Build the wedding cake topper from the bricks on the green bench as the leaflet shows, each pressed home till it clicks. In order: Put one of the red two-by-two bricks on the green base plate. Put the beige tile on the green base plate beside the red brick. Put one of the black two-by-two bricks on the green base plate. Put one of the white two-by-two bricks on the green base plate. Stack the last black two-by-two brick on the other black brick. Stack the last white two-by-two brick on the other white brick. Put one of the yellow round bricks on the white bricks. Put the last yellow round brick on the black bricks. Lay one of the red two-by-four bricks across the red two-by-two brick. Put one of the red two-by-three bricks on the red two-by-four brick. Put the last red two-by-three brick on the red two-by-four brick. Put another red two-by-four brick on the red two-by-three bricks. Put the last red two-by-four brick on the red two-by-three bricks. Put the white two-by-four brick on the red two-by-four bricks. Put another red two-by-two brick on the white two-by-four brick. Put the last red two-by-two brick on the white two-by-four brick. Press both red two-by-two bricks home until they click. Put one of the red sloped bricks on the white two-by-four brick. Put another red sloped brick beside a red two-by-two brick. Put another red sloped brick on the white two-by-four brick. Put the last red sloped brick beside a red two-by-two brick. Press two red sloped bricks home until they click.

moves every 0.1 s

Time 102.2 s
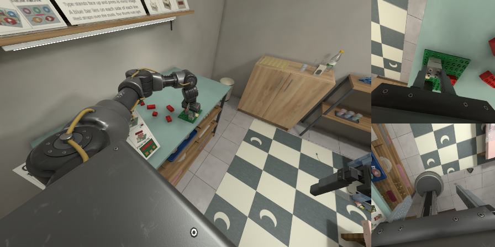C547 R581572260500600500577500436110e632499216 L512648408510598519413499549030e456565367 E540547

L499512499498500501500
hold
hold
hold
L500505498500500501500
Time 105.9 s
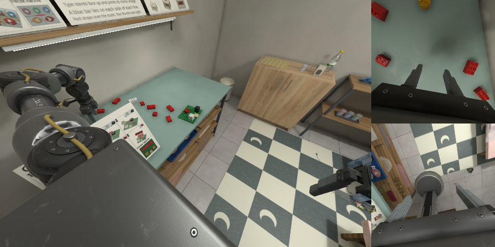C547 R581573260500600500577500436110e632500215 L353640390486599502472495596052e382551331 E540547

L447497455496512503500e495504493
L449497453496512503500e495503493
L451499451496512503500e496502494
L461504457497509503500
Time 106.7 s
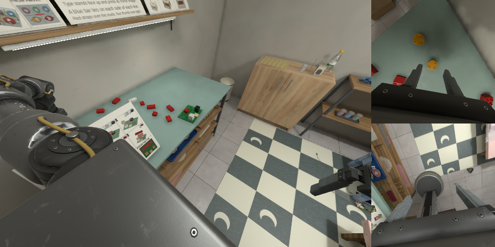C547 R581572260500600500577500436110e632499215 L322643366480598499495500600052e374548318 E540547

hold
hold
hold
hold
hold
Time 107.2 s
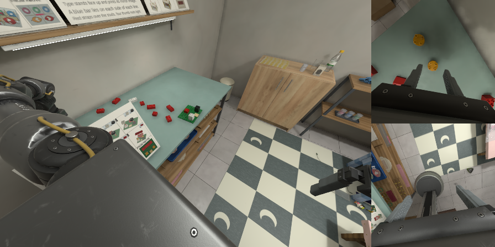C547 R581572260500600500577500436110e632499215 L322643366479598499495500600052e374548318 E540547

L507501495
L507501495
hold
hold
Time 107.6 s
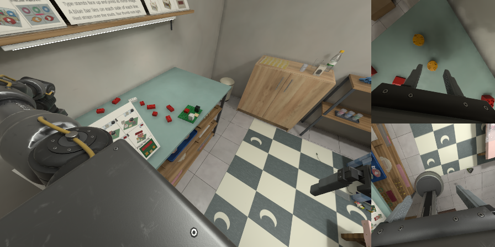C547 R581572260500600500577500436110e632499215 L322643367479598499495500600052e374548319 E540547

L507508494
L506515494500498500500
L505521495e515517525
Re488492519 L505520495501499500500e515514524
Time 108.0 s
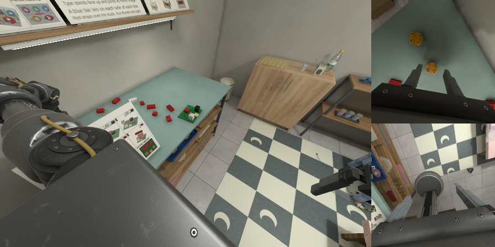C547 R581572260500600500577500436110e632499215 L321648367479598499494500600052e375550321 E540547

L505516492e513513521
L506508496e513510518
L507504494e511510516
L508501493e509509513
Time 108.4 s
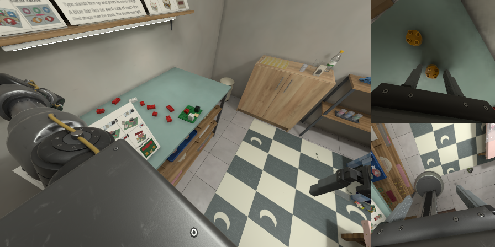C547 R581572260500600500577500436110e632500215 L321655367480598499494500600052e377551325 E540547

hold
hold
hold
L508495494500499500460
L508495494500499500460
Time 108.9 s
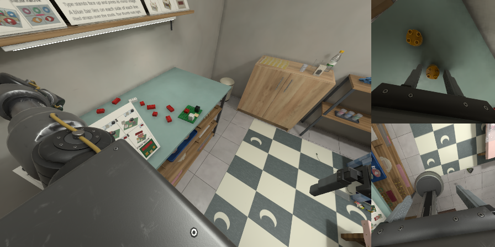C547 R581572260500600500577500436110e632500215 L321656366480598499494500600052e378551325 E540547

L508495495501499500460
L508496495501499500460
L508496495501499500469
hold
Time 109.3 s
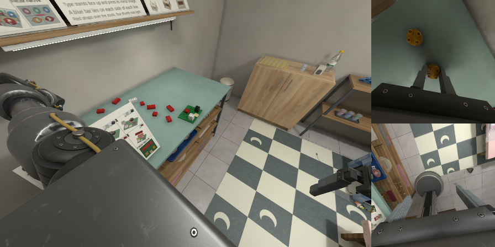C547 R581572260500600500577500436110e632500215 L321655367480598499494500600030e378551325 E540547

hold
hold
hold
L507496495
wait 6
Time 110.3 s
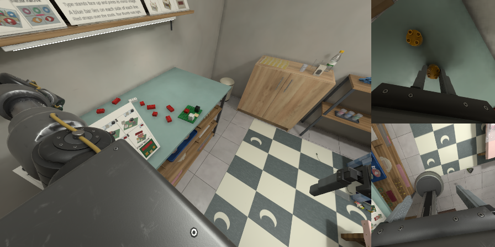C547 R581572260500600500577500436110e632500215 L320655367480598499493500600030e378551325 E540547

L509489495
L510480496
L515472497500500501500
L522470499500501501500
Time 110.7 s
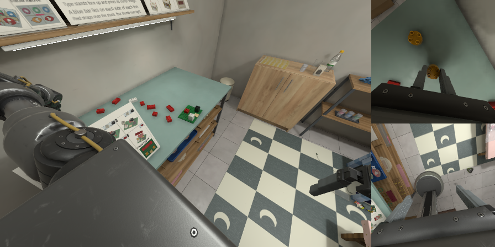C547 R581572260500600500577500436110e632500215 L322649367479598499494500600030e376547322 E540547

L527469502500502502500
L538476508499505501500
L553486516498509501500
L564496523497512499500
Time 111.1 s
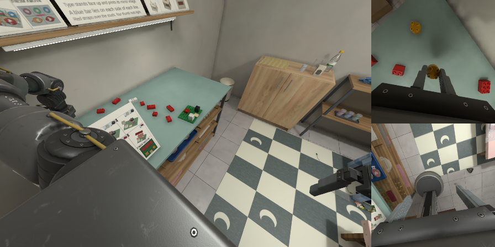C547 R581572260500600500577500436110e632500215 L332639371476597501500499600030e374539318 E540547

L568501527497515497500
L568504528497517495500
L567506527497518494500
L567506526497519493500
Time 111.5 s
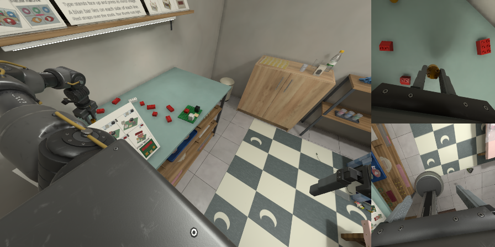C547 R581572260500600500577500436110e632499215 L361639383481598502524502597030e377541324 E540547

L567506525497521494500
L569505523498523495500
L570505521498525496500
L569504519499526497500
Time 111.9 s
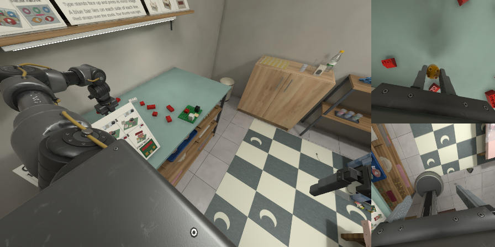C547 R581572260500600500577500436110e632499215 L387641393489599504553503585030e384548333 E540547

L569504517499528498500
L570504515500529500500
L570503514500531500500
L571502512500531501500e532519527
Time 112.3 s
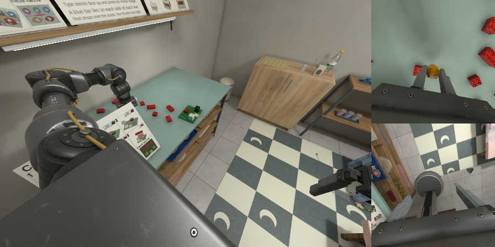C547 R581572260500600500577500436110e632500215 L414642400492599507582502557030e393555343 E540547

L569501510500529501500e534516526
L571499508501527501500e536512526
L571498506500526500500e537508524
L571496505501525499500e537499523
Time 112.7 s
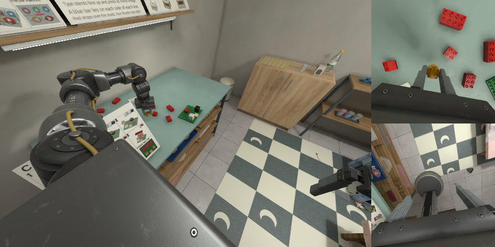C547 R581572260500600500577500436110e632499215 L441642404494599510598503521030e407559353 E540547

L570495504501524499500e539493522
L571494503502523499500e541489521
L571492501502522499500e542488519
L571492500502520498500e541492516
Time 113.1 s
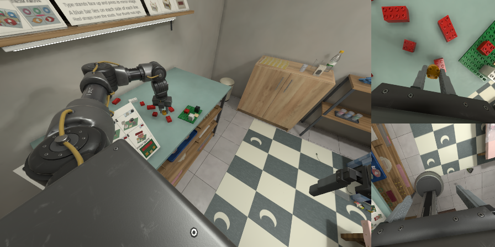C547 R581573260500600500577500436110e632500215 L468640406499599514599502489030e424555362 E540547

L570492499502519498500
L570494499502519498500
L570495499503519498500
L562500499503516498500
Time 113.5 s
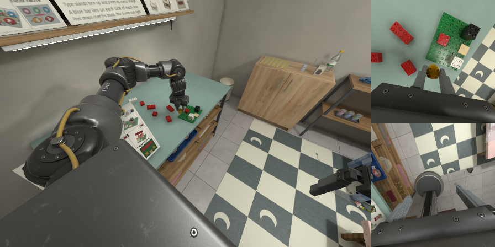C547 R581572260500600500577500436110e632499215 L496637407506599516593500464030e443553367 E540547

L552505499503513498500
L536510499502509499500
L521513499501506499500
L509510500
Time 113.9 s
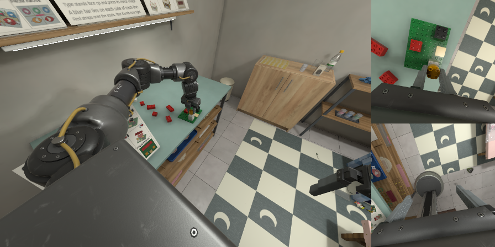C547 R581572260500600500577500436110e632499215 L511640407510598517587500451030e455556368 E540547

hold
hold
hold
hold
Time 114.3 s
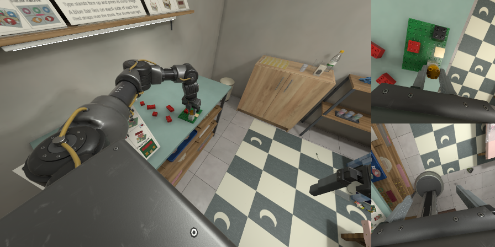C547 R581572260500600500577500436110e632499215 L512641407510598517587500450030e456556368 E540547

L501501498500500501500
hold
hold
hold
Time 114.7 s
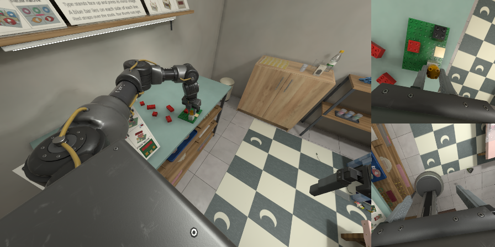C547 R581572260500600500577500436110e632499215 L512641407510598518587500450030e456556368 E540547

hold
hold
hold
hold
hold
L501500498
hold
hold
L501501498
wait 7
L499502500500499500500
L498503501500499499500
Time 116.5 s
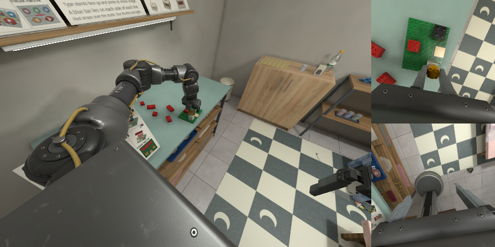C547 R581572260500600500577500436110e632499215 L512641407510598518587500450030e456556368 E540547

L499505501
L500505500
L501506499
L501505498
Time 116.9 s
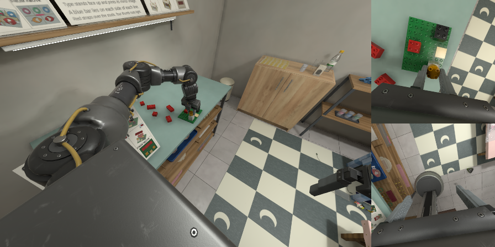C547 R581572260500600500577500436110e632499215 L511643407510598518587500451030e455557368 E540547

L501506498
L500508499499499501500
L500510499
L499512499
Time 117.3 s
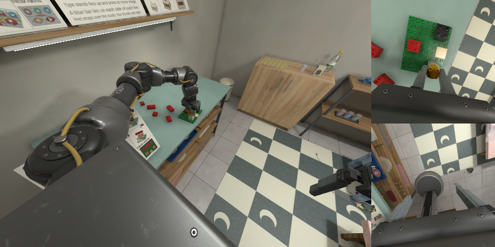C547 R581572260500600500577500436110e632500216 L511644408510598518588500452030e456558368 E540547

hold
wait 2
L500505499
L501502499500500500510
L501501499
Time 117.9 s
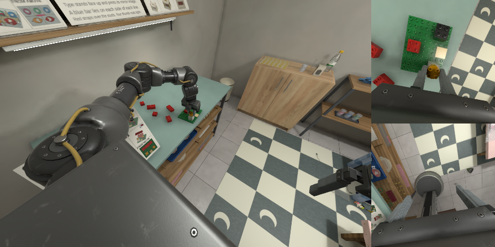C547 R581572260500600500577500436110e632500215 L511644408510598518588500452030e455558368 E540547

hold
hold
L501498497
L501491497
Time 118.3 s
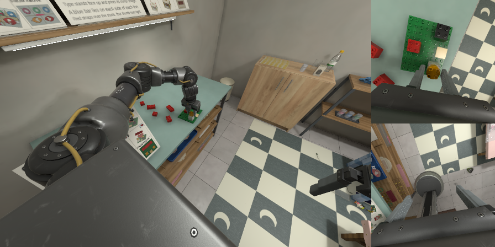C547 R581572260500600500577500436110e632499215 L511644407510598518588500452040e455558368 E540547

L497482498500499500512
L484474499500494501500
L468473501499488501500
L452484505498486502500
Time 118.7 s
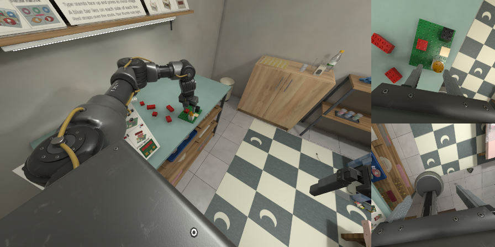C547 R581572260500600500577500436110e632499215 L507637407509598518590500456052e450554368 E540547

L440497509498486502500e453497493
L433506510498487503500e454499493
L432507511498487503500e456502491
L433507511497487503500e461506489
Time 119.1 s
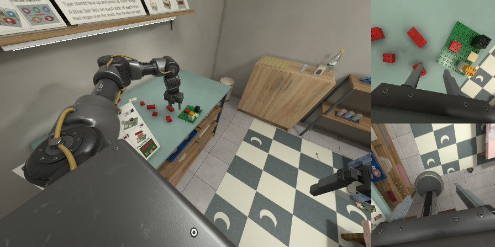C547 R581572260500600500577500436110e632499215 L483635411503598517596502474052e434552365 E540547

L433506510498487502500e463505490
L433506508498487503500
L432505507499487503500
L432506503499486503500
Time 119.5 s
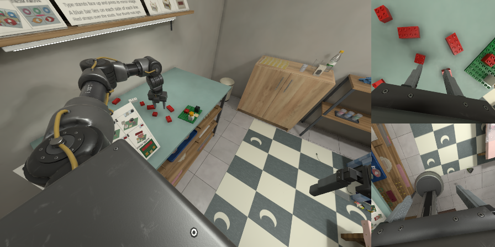C547 R581573260500600500577500436110e632500215 L453638416496599514600505493052e421553361 E540547

L433504500499485503500
L432504496500483503500
L434503492500482503500
L434502488501481503500
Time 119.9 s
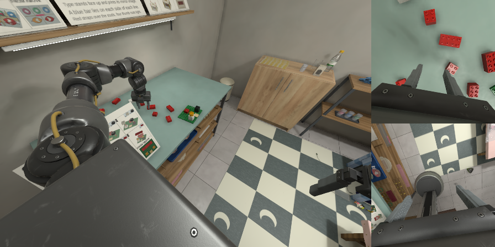C547 R581573260500600500577500436110e632500215 L426639416490599512598508516052e408553354 E540547

L435501485501481503500
L434501481502480503500
L436501478502479502500
L438500475503478502500
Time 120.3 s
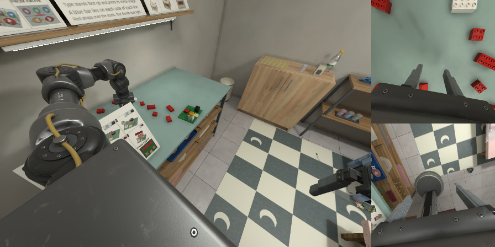C547 R581573260500600500577500436110e632500215 L402640411484598510592511539052e395553345 E540547

L439499472503477502500
L440499469504477503500
L442499468504477502500
L442499466504477502500e483501479
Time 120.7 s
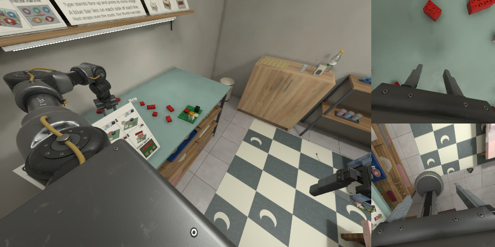C547 R581573260500600500577500436110e632500215 L374639399477597509573510568052e384551333 E540547

Re487493517 L441499465504476502500e484503480
L443499464504477503500e488503482
L443499462504477503500e490501484
L445499461504478502500e492501486
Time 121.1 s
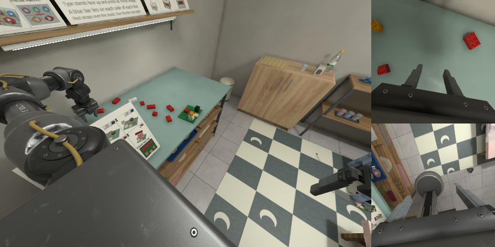C547 R581572260500600500577500436110e632499215 L350638386471596507547508588052e375551321 E540547

L447499460504478502500e494502488
L448499457504479502500e494503489
L450500454503480503500e496505490
L451502451502480503500
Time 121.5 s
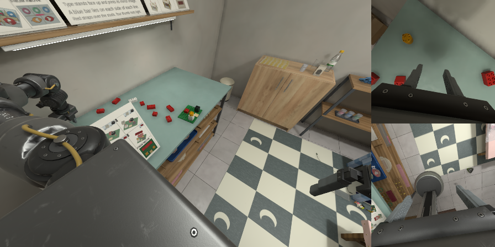C547 R581572260500600500577500436110e632499215 L328638370467594504520503598052e369550310 E540547

L454505451502481502500
L463508458502484502500
L473511466501488502500
L485514477500492501500
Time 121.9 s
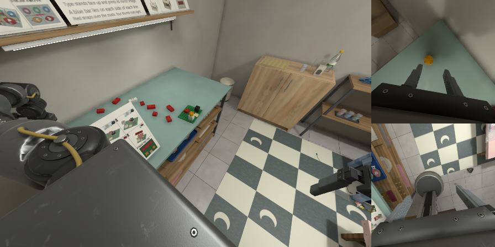C547 R581572260500600500577500436110e632499215 L310640355464593498498501600052e367551304 E540547

L494514486500496500500
L502510493
L505505494
hold
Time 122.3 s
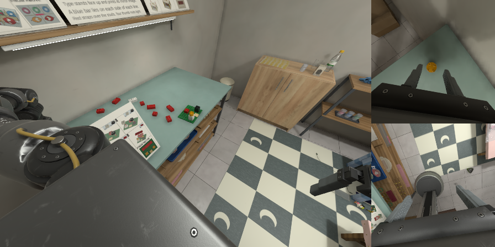C547 R581572260500600500577500436110e632499215 L307643353463593498494500600052e368553305 E540547

hold
L506509493
L504518492
L503523492
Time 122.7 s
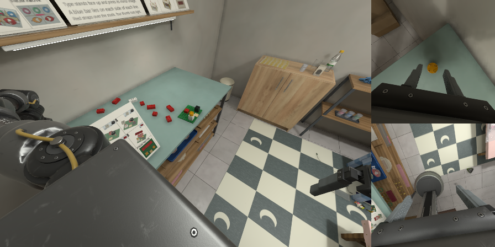C547 R581572260500600500577500436110e632499215 L306646352463593497494501600052e368555306 E540547

L504523492
L506518493
L507512492
L507506492
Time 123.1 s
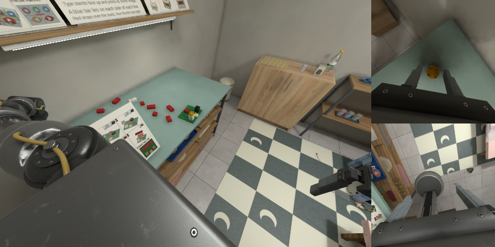C547 R581572260500600500577500436110e632499215 L305654352463593497494501600052e369560308 E540547

L509503492
L509501492
hold
hold
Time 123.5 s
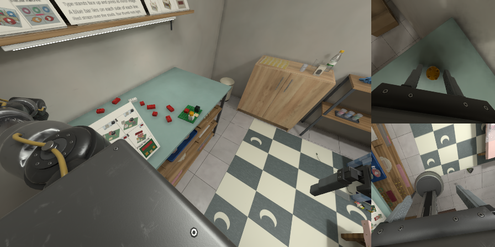C547 R581572260500600500577500436110e632499215 L304655352463593497494501600052e370560309 E540547

L510499492500500500460
L510499492500500500460
L510500491500500499460
hold
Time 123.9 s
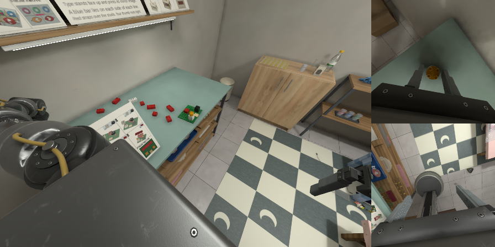C547 R581572260500600500577500436110e632499215 L304655352463593498495500600036e369560309 E540547

L509500492499500499463
hold
hold
L509500492
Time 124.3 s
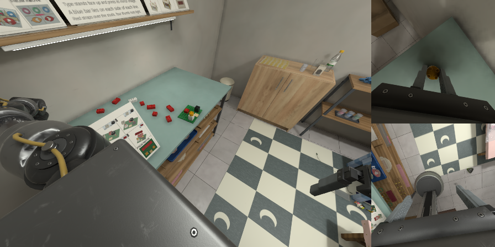C547 R581572260500600500577500436110e632499215 L304655352463593497495501600030e370560310 E540547

hold
hold
hold
L512492493
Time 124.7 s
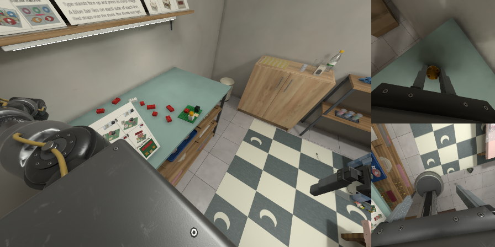C547 R581572260500600500577500436110e632499215 L304655352463593497495501600030e370560310 E540547

L516483495500501499500
L528474502498504499500e501492502
L541470509497507498500
L554478516495511497500
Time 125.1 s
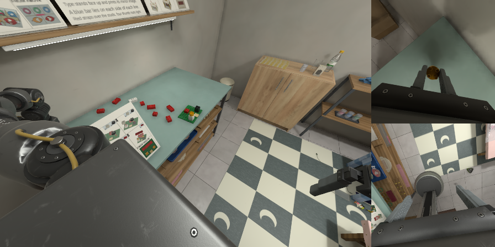C547 R581572260500600500577500436110e632499215 L313643356463593498502503600030e367553304 E540547

L563491522494514496500
L569500528494517495500
L569503531495518495500e513507535
L568502531496519494500e514508534
